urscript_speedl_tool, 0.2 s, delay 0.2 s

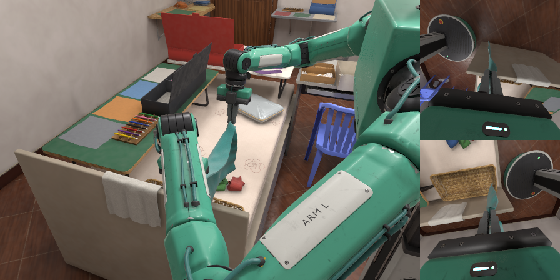R 79 549 914, -5 99 -14, 93 0 -36, 4. L -57 547 554, 5 99 13, -93 0 36, 4. Base. Camera 1150, 0 57 82, 100 0 0

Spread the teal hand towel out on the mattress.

speedl(in_tool([-0.013, -0.001, -0.089, 0.00, 0.00, 0.00]), a=5) # right
rq_move(245) # right
speedl(in_tool([-0.009, 0.002, -0.093, 0.00, 0.00, 0.00]), a=5) # left
rq_move(245) # left
set_base([0.000, 0.000, 0.00])
